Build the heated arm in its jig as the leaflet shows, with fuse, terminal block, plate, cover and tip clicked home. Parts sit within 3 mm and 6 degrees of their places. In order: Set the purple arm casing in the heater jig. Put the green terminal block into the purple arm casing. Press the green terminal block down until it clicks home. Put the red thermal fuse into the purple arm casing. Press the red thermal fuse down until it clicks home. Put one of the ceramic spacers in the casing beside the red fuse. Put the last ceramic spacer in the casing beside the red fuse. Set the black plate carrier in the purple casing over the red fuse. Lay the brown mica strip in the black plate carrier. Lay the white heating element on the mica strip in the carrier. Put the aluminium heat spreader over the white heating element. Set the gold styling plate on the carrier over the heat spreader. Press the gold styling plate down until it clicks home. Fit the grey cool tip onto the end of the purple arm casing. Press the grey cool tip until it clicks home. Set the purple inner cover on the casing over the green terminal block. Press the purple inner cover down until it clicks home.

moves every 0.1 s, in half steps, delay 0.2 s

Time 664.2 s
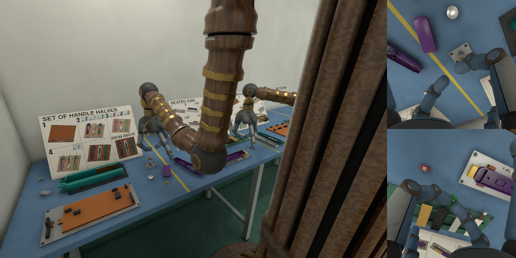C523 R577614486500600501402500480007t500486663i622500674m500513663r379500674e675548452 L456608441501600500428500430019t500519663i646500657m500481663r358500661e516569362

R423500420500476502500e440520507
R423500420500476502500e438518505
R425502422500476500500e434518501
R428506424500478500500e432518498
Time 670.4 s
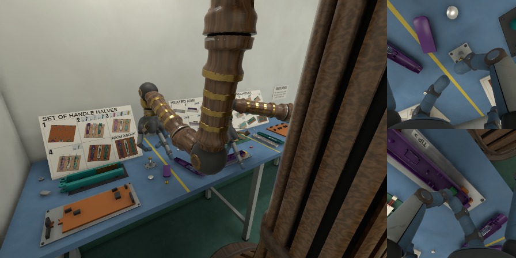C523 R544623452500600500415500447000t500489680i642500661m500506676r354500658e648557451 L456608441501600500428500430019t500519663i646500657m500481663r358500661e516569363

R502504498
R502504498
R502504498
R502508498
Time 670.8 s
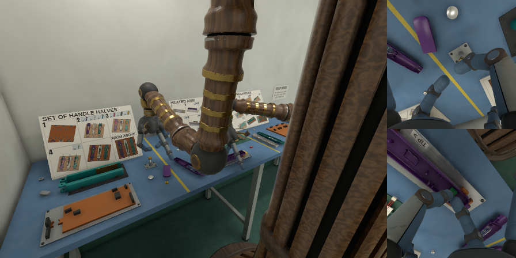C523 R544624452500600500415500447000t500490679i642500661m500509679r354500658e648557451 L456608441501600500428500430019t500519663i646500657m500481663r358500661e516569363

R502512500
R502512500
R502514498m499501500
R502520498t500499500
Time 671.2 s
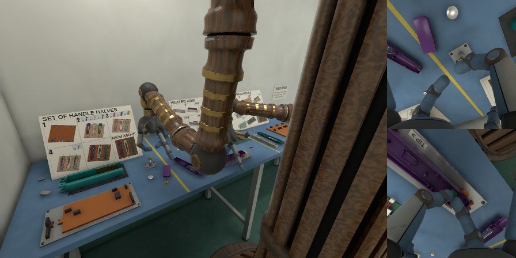C523 R544625452500600500415500447000t500491679i642500661m501509679r354500658e648557451 L456608441501600500428500430019t500519663i646500657m500481663r358500661e516569363

R502524498m498502500
R502528498m498502502
R502530498t500498502m498503503
Rt500497503m497501503
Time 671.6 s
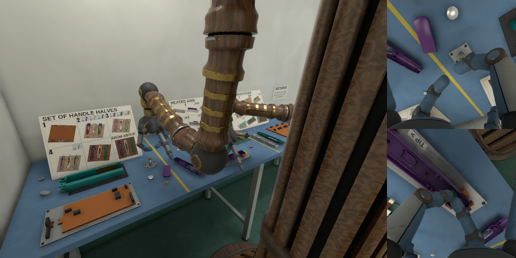C523 R544626452499600501415500447000t500491678i642500661m500510678r354500658e648557451 L456608441501600500428501430019t500519663i646500657m500481663r358500661e516569363

hold
hold
hold
R504522500t500499500i501500499m500501500
R504510500t500500499i501500500m500501500
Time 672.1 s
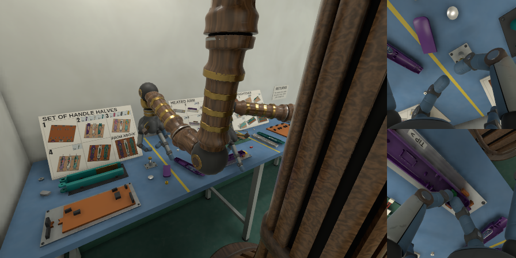C523 R544626452499600501415500447000t500490679i642500661m500509679r354500658e648557451 L456608441501600500428501430019t500519663i646500657m500481663r358500661e516569363

R504488500t500501500m500500499
R506462502t500500501i501500499m500499500
R519450511t500489501i502500498m500500496
R536456525t500477500i503500498m500503491e531486512
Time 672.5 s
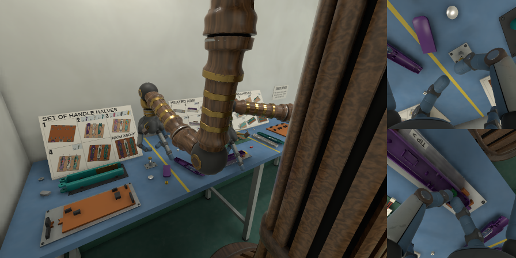C523 R544621453500600500415500447000t500490679i642500661m500509678r354500658e648557452 L455608442501600500428500430019t500519663i646500657m500481663r358500661e516569363

R558468545t500480495i503500497m500509489e553478516
R571480558502502500500t500483494i503500498m500514492
R580488566t500491493m500514495
R582494568502500502500t500495494m500509497
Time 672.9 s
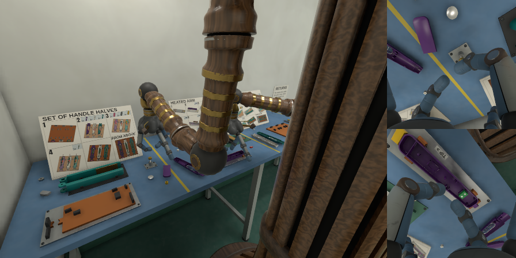C523 R555615462499600501415500447027t500468675i645500659m500515666r354500658e660552456 L456608441501600500428500430019t500519663i646500657m500481663r358500661e516569362

R582498566t500498495e579464510
R582498566t500502494e572466502
R582500566502502500500t500502495
R580500566t500504495
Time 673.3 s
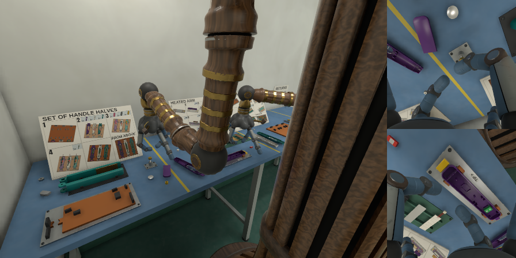C523 R573614477498600502415500447040t500464668i646500658m500524663r354500658e677544458 L456608441501600500428500430019t500519663i646500657m500481663r358500661e516569363

R577502564502502500500t500504497
R573504560t500505499
R562504551502500502500t500505500e541476491
R547506538t500504500
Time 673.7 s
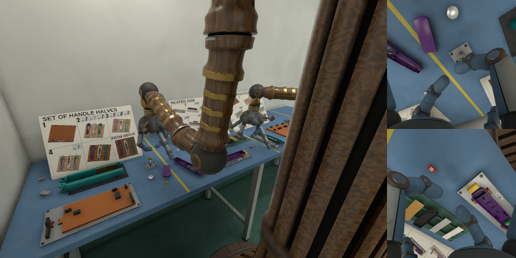C523 R592615493498600504414500448034t500470663i646500658m500524663r354500658e691535458 L456608441501600500428500430019t500519663i646500657m500481663r358500661e516569363

R528510522t500504500
R513512507t500504500
R502508500
Rt500502500
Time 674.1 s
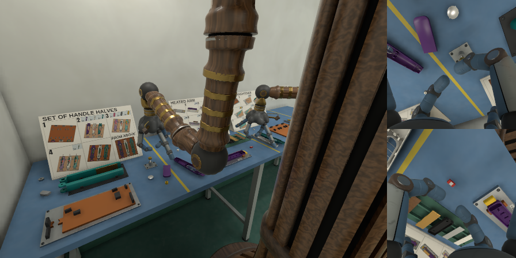C523 R598617497497600504415499448029t500475663i646500658m500524663r354500658e696532456 L456608441501600500428500430019t500519663i646500657m500481663r358500661e516569363

hold
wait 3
R498498496
hold
hold
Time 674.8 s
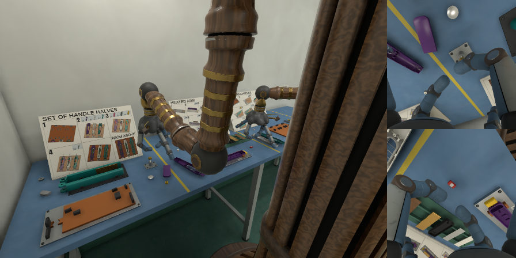C523 R598617497497600504415500448028t500476663i646500658m500524663r354500658e696533456 L456608441501600500428500430019t500519663i646500657m500481663r358500661e516569363

hold
R500508498
R500522498
R500542500500498500500
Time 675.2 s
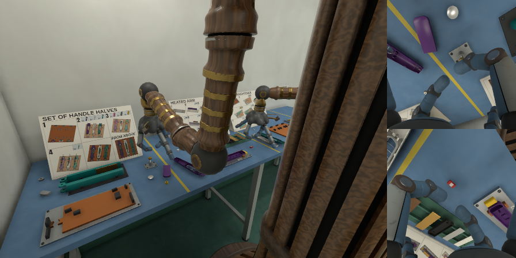C523 R598618497497600504415500448028t500476663i646500658m500524663r354500658e696533456 L456608441501600500428500430019t500519663i646500657m500481663r358500661e516569363

R498556500500496500500
R500554500
R500544500
R500530498502500500500
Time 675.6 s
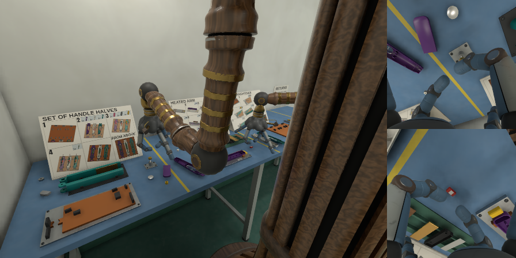C523 R598629498497600504415500447028t500476663i646500658m500524663r354500658e693535456 L456608441501600500428500430019t500519663i646500657m500481663r358500661e516569363

R500518496
hold
R500500498
hold
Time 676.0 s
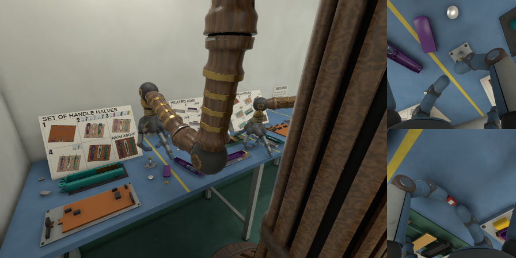C523 R598634498497600504415500447028t500476663i646500658m500524663r354500658e692536455 L456608441501600500428500430019t500519663i646500657m500481663r358500661e516569363

hold
Rt500505500m500494500
hold
Rt500505500
Rt500505500m500494499
Rt500505500m500494500
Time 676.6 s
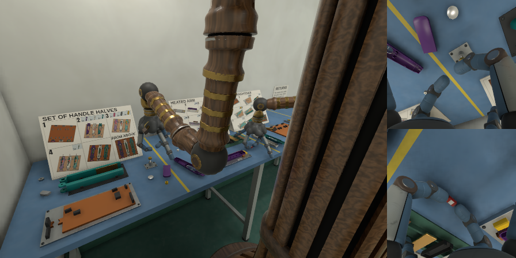C523 R598634498497600505415500447018t500481663i646500658m500519663r354500658e692536455 L456608441501600500428500430019t500519663i646500657m500481663r358500661e516569363

Rt500503500m500498500
Rt500502498i499500501m500497497r501500501
Rt500503496i494500505m500494494r505500504
Ri493500506m500494495r508500507
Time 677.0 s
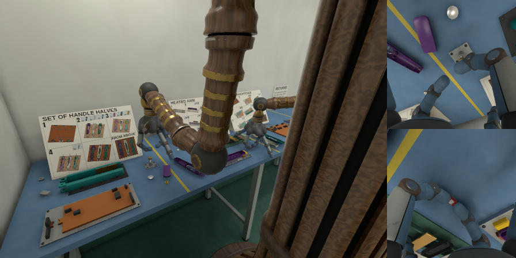C523 R598634498497600505415500447014t500484664i646500658m500517664r354500658e692536455 L456608441501600500428500430019t500519663i646500657m500481663r358500661e516569363

Rt500504498i492500506r508500506
Ri492500506r508500506
Ri492500506r507500505
Ri492500506r508500505
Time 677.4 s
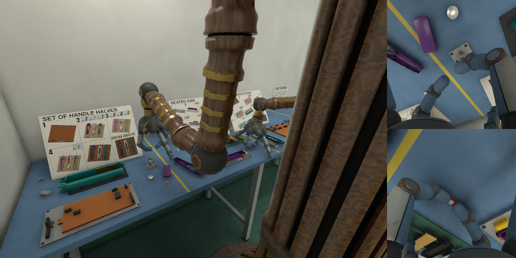C523 R598634498497600505415500447013t500484663i639500664m500517663r363500665e692536455 L456608441501600500428500430019t500519663i646500657m500481663r358500661e516569363

R498496498r508500505
R498490500i492500506r507500504
R498476500r507500504
R500458498e508494499
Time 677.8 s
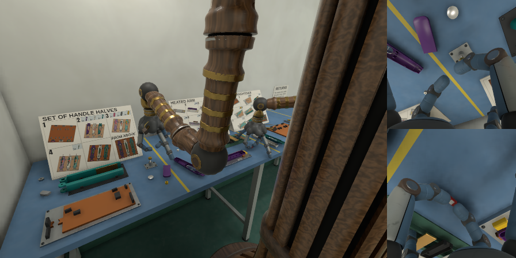C523 R598633497498600504415500447013t500484663i635500667m500517663r373500671e692536455 L456608441501600500428500430019t500519663i646500657m500481663r358500661e516569363

R500446496i499500500r504500502
R496438494
R485442483t500504497i501500499m500494497
R467452467i496500502
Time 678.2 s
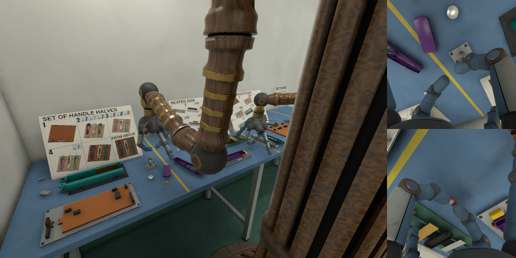C523 R597624497497600505415500447013t500484663i629500671m500517663r378500674e695534456 L456608441501600500428500430019t500519663i646500657m500481663r358500661e516569363

R448468448i494500503
R434480433
R428490426502500500500i495500503e448538496
R426498424e441542493
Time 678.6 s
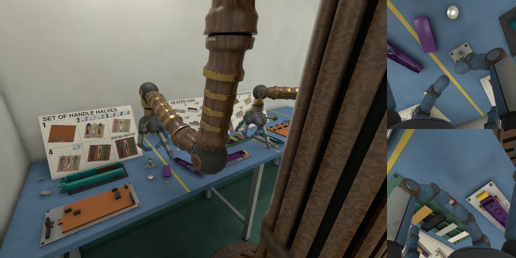C523 R587614487497600505415500447013t500484663i625500673m500517664r379500674e690536458 L456608441501600500428500430019t500519663i646500657m500481663r358500661e516569363

R426502426500498502500e439540495
R430506429e439538493
R441514441e447534490
R458522455
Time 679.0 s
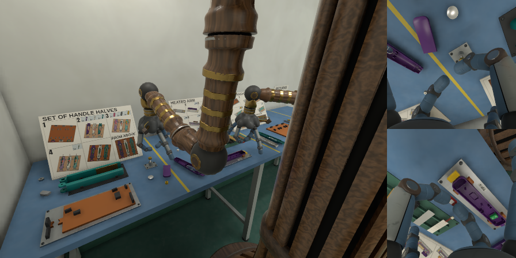C523 R573614473496600505416500446013t500484663i622500674m500517664r379500674e677545456 L456608441501600500428500430019t500519663i646500657m500481663r358500661e516569363

R476524472
R491522489502500502500
R500516496
R502506498
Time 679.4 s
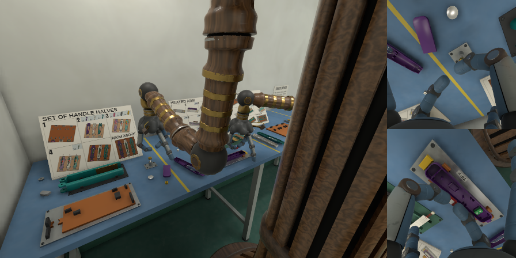C523 R564619465496600506416500446013t500484663i622500675m500517664r379500674e671549455 L456608441501600500428500430019t500519663i646500657m500481663r358500661e516569363

hold
hold
hold
Rt500504496m500493495
Rt500507495i499500500m500490493r501500501
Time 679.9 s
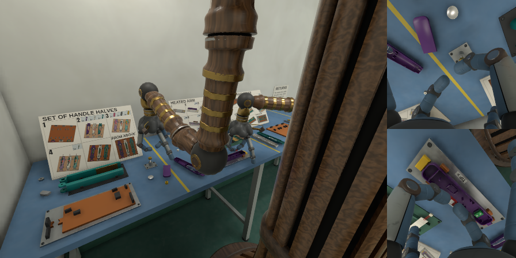C523 R564621465496600506416500446013t500484663i622500675m500517664r379500674e671549455 L456608441501600500428500430019t500519663i646500657m500481663r358500661e516569363

Ri498500501m500489493r503500502
Rt500507495i497500501m500489492r504500502
Ri496500502
hold
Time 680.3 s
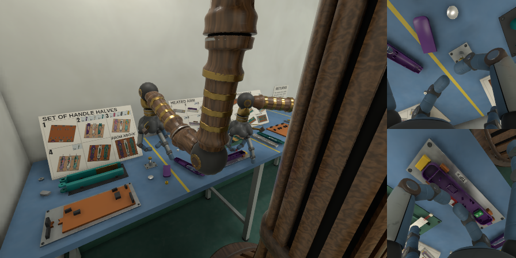C523 R564621465496600506416500446013t500484663i619500676m500517664r382500676e671549455 L456608441501600500428500430019t500519663i646500657m500481663r358500661e516569363

Ri502500498r498500498
Ri502500498
Ri503500498r497500498
Ri505500497r495500497
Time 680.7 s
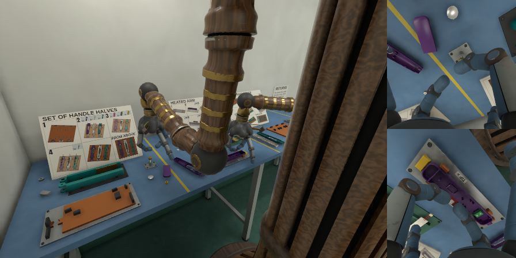C523 R564621465496600506416500446013t500484663i619500675m500517664r381500675e671549455 L456608441501600500428500430019t500519663i646500657m500481663r358500661e516569363

Ri506500497r495500497
Ri505500497r495500497
Ri505500497r495500497
Ri504500497r495500497
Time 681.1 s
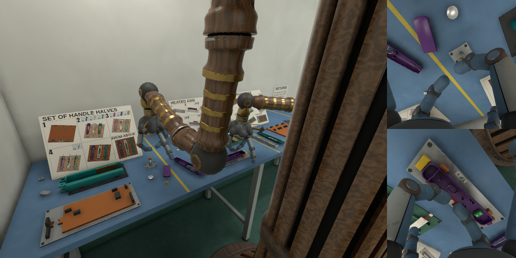C523 R564621465496600506416500446013t500484663i624500672m500517664r376500672e671549455 L456608441501600500428500430019t500519663i646500657m500481663r358500661e516569363

hold
hold
R500508498
R500518500
